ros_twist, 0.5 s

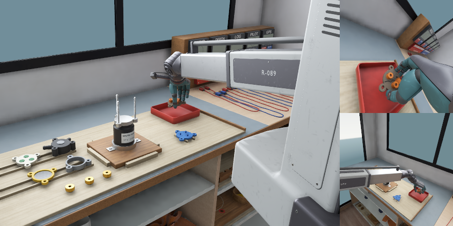R 865 55 71, 7 -9 -99, 90 -44 10, 52, tips 16 13 123, 22 81 123, 4 78 123, -12 72 120, -27 74 107. Base. Camera -399 533 572, 87 -31 -38, -32 -95 3

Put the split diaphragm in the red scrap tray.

twist: {linear: {x: 0.001, y: -0.001, z: -0.008}, angular: {x: 0.00, y: 0.00, z: 0.00}}
gripper: {position: 0.037}
thumb: {thumb_x: 0.000, thumb_y: 0.000, thumb_z: 0.000}
index: {index_x: 0.000, index_y: 0.000, index_z: 0.000}
middle: {middle_x: 0.000, middle_y: 0.000, middle_z: 0.000}
ring: {ring_x: 0.000, ring_y: 0.000, ring_z: 0.000}
little: {little_x: 0.000, little_y: 0.000, little_z: 0.000}
cmd_vel: {linear: {x: 0.000, y: 0.000}, angular: {z: 0.000}}
